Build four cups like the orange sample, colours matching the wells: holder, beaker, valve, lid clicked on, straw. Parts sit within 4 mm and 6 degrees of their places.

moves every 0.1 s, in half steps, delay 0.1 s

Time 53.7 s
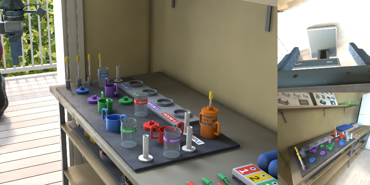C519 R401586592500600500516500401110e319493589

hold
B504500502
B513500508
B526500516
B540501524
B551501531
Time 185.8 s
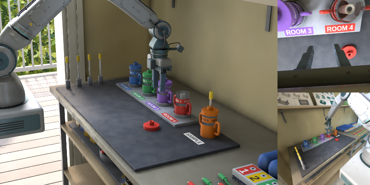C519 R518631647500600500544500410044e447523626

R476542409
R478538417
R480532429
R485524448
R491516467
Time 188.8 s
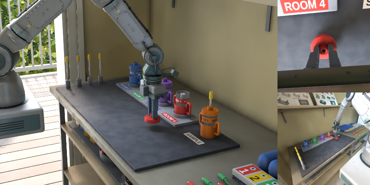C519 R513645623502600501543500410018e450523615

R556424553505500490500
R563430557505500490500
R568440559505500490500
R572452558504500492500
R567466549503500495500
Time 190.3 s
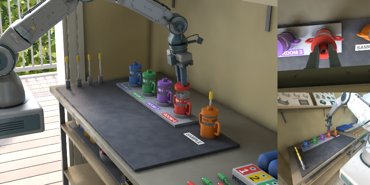C519 R540623645513599506543500410018e454529623

R500522500
R500514500
R503506501497500503500
R506504504496500508500
R508504506494500515500
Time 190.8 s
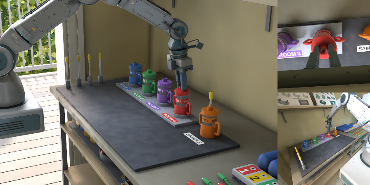C519 R541628645512599505543500410018e456532623

R505506503491500518500
R502512499492500515500
R499520498495500510500
R499526498
R497534499
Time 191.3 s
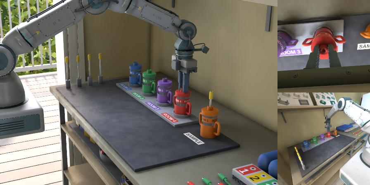C519 R542630645500600500543500410018e461541626

R500534500
R500526500
R500514500
R499502498
R499498498
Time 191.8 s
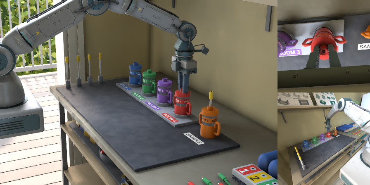C519 R542631645500600500543500410018e461541626

hold
hold
hold
R501498502500500500514
hold
R500500500
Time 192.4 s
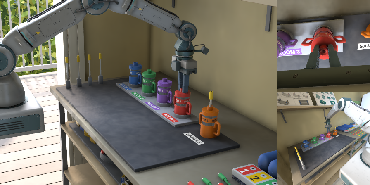C519 R542630645500600500543500410029e461541626

hold
R500498500
R500486500
R498470501
R490454508499500498500
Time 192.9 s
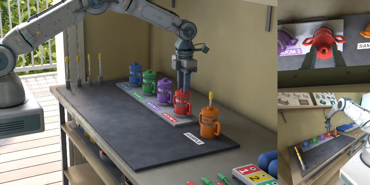C519 R542629645500600500543500410032e461540626

R475446519
R449450538501500497500
R425460554503500495500
R411472563502500493500
R407480569502500493500
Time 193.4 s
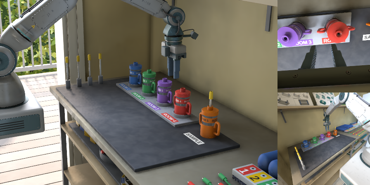C519 R528616656504600501543499410032e448524630

R409486568504500494500
R409488568504500494500
R408490566504500494500
R407492569503500495500
R407494569503500495500
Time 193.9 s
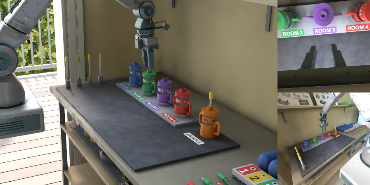C519 R504614674510599504543499410032e431511635

R407496569504500494503
R406496567504500494500
R408496566504500494500
R409498568503498495500
R409500568503500495500
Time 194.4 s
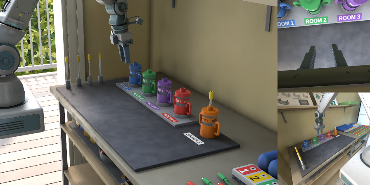C519 R483613690515599507543500410035e419506639

R407500569504500492500
R406500567504500492500
R407498569504500494500
R409500568503500495500
R409502568503500495500
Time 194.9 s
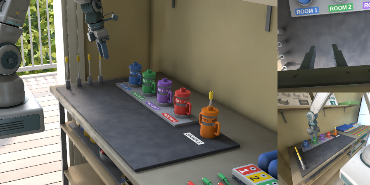C519 R459613708521597510543500410035e407503644

R407502569504498494500
R407502569504500494500
R406502567504500494500
R409502568504500492500
R412504565504500492500
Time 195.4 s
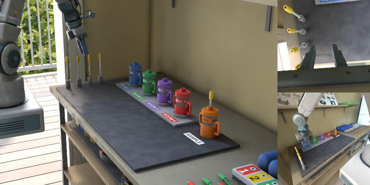C519 R433613727527595513543500410035e394504653

R422504558503500495500
R434502547503500497500
R456500532
R473500520501500497500
R489502510
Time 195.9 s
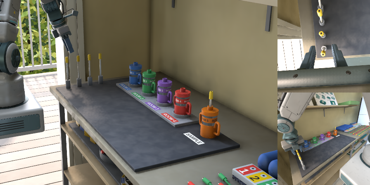C519 R419614738531594514543500410035e388506660

hold
hold
hold
hold
R499508498
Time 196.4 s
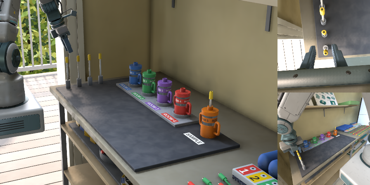C519 R418614739531594514543499410035e388507660

R499522496
R498542494
R498556494
R499562496e508520529
R499556498e508520529
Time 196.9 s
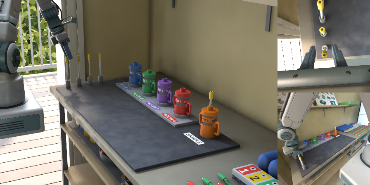C519 R418623738531594514543499410035e387509664

R499542498e503514522
R499526498501498502475e499510515
R500512500
R502504499500500500500
hold
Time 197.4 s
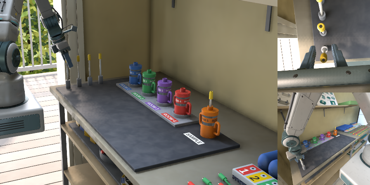C519 R418631737531594514543500410035e388512669

hold
hold
R500500500
R500500500500500500497
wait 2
R500486500
R500470500
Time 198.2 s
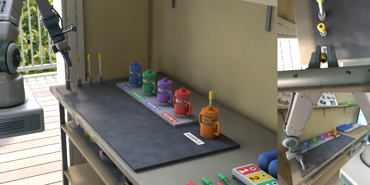C519 R418630738531594514543500410012e388512669

R500454500
R501446497
R506442494
R515440489
R541444472
